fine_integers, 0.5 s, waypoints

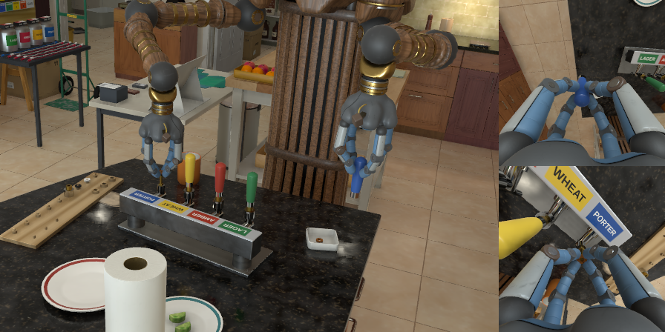R 782 -173 168, 0 0 -100, -11 -99 0, 14, tips 0 -17 178, 17 0 178, 0 17 177, -17 0 178. L 864 418 360, 0 0 -100, 71 -71 0, 22, tips 0 21 178, 20 0 179, 0 -21 179, -21 0 178. Base. Camera 2074 653 860, -85 -36 -40, -42 90 8
78233,-17280,16811,31338,-1670,26,1360,0,-1664,17781,1668,-47,17801,-1,1656,17745,-1653,-39,17788,86431,41782,36041,-29035,-11994,-6,2225,0,2074,17772,2033,33,17859,-14,-2111,17863,-2146,17,17823,0,0,0

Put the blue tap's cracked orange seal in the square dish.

78289,-17244,17108,28613,12889,24,59,-100,-478,17054,-147,-86,16788,-33,-96,16695,230,33,16691,86423,41768,36068,-29034,-11994,-9,728,-100,890,17218,575,101,17087,-84,-448,16949,-344,117,16822,2,-5,-4
